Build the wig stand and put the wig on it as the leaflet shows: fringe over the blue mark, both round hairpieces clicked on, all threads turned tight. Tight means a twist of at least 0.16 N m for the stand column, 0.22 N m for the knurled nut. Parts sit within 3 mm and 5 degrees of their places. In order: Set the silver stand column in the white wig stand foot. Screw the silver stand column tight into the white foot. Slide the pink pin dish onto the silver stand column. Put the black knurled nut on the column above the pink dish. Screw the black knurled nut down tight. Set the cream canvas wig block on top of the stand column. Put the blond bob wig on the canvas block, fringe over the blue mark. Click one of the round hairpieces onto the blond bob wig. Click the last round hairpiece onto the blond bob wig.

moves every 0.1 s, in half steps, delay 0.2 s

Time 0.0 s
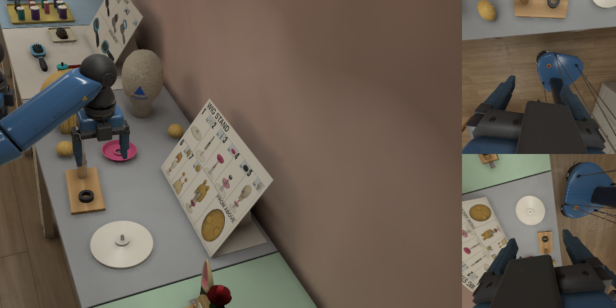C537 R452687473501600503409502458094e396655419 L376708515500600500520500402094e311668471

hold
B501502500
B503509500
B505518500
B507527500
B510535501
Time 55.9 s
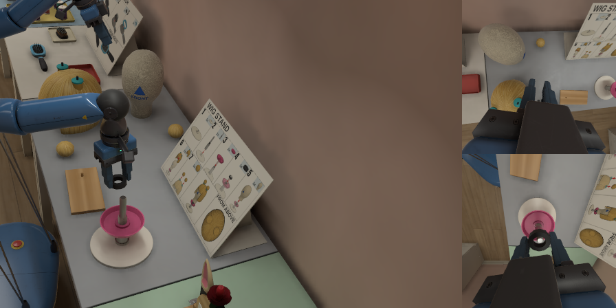C537 R460716486506600500569496572044e378672484 L428678609544589509522500402018e339673589

R503512495499466504500
R499518498499480503500
R500522500499488503500
R500514500
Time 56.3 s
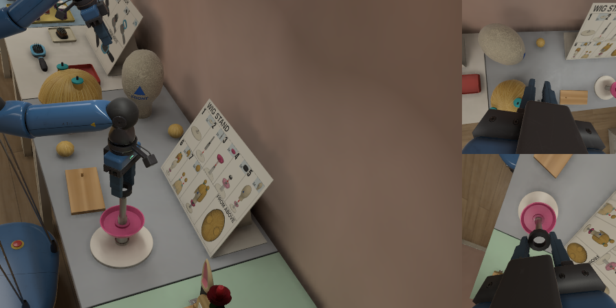C537 R463719483502600500536499593044e383671484 L428678609544589509522500402018e339673589

hold
hold
hold
R498514501
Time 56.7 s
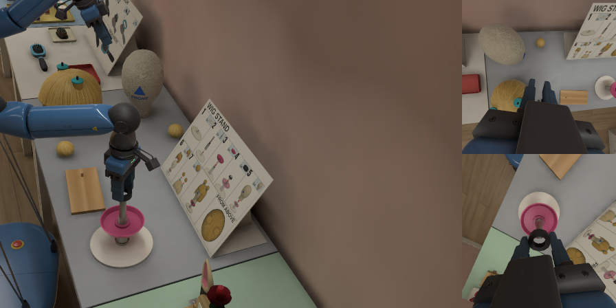C537 R463722483500600500531500595044e383671484 L428678609544589509522500402018e339673589

R498532501
R499554503501500497500
R501570502
R500568500
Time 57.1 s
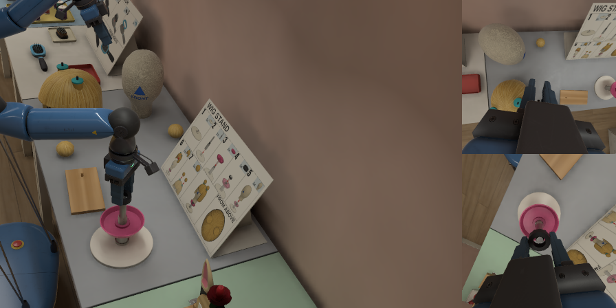C537 R463727483500600500531500595044e383671484 L428678609544589509522500402018e339673589

R499554498
R500538500
R498524501
R498510501
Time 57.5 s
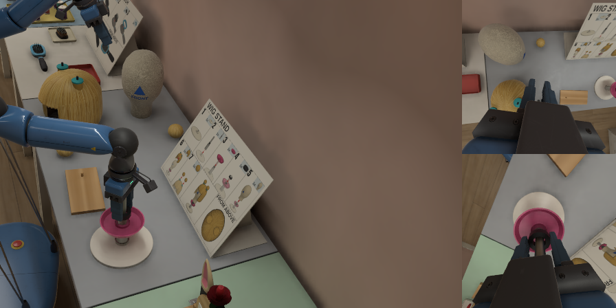C537 R463740483501600500531499595044e383671484 L428678609544589509522500402018e339673589

R500502500
hold
hold
R500502500
R500506500498500501500
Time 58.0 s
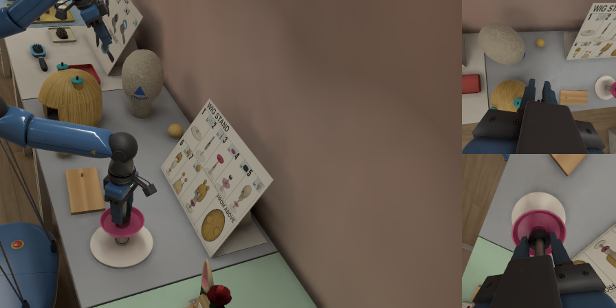C537 R463743483501600500531499595044e383671484 L428678609544589509522500402018e339673589

R500508500
R500508500
R500510500
R500510500
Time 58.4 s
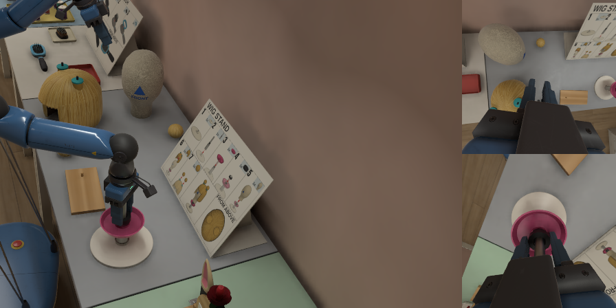C537 R463744483501600499531500595044e384671484 L428678609544589509522500402018e339673589

R500500500
hold
hold
hold
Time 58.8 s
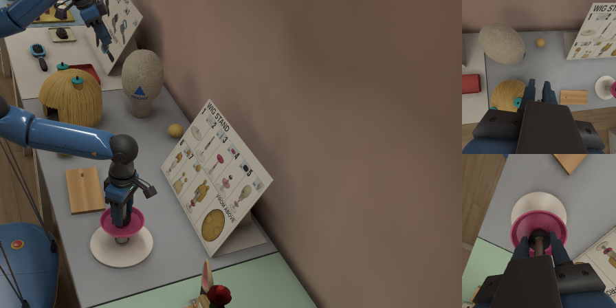C537 R463745483501600499531500595044e384670484 L428678609544589509522500402018e339673589

hold
hold
R499500498500550500500
R499500498500598500500
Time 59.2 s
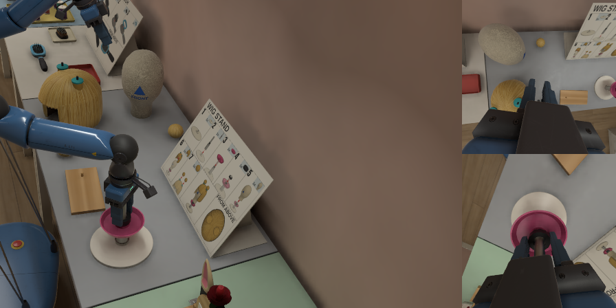C537 R463745483501600499531500595044e384670484 L428678609544589509522500402018e339673589

R499500498500614500500
R499500498500616500500
R499500498500618500500
R499500498500616500500
